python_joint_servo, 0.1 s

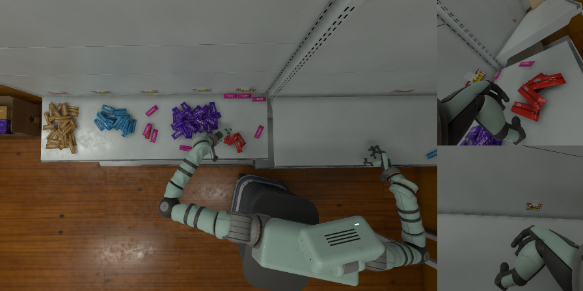R joints 2 65 10 129 76 -61 79, 468 -298 127, 16 60 -79, 96 -26 0, 22, tips 13 15 90, 13 63 92, 5 36 62. L joints -3 71 4 115 101 -54 -7, 430 360 36, 3 -13 -99, -82 57 -10, 22, tips 14 -16 90, 14 -63 91, 5 -37 63. Torso joints 152. Base. Camera 333 355 1174, 4 2 -100, 19 -98 -1
right.servo_j([0.039, 1.126, 0.174, 2.254, 1.333, -1.067, 1.381])
right.gripper.move(0.022)
right.move_thumb(0.013, 0.015, 0.090)
right.move_index(0.013, 0.063, 0.092)
right.move_middle(0.005, 0.036, 0.062)
left.servo_j([-0.052, 1.234, 0.073, 2.001, 1.762, -0.935, -0.117])
left.gripper.move(0.022)
left.move_thumb(0.014, -0.016, 0.090)
left.move_index(0.014, -0.063, 0.091)
left.move_middle(0.005, -0.037, 0.063)
torso.move(0.152)
base.move(0.000, 0.000, 0.000)

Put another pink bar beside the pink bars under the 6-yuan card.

right.servo_j([0.040, 1.126, 0.173, 2.254, 1.332, -1.068, 1.382])
right.move_index(0.013, 0.063, 0.091)
left.servo_j([-0.211, 1.233, 0.169, 2.075, 1.709, -0.866, 0.012])
left.move_thumb(0.013, -0.015, 0.091)
left.move_index(0.013, -0.063, 0.091)
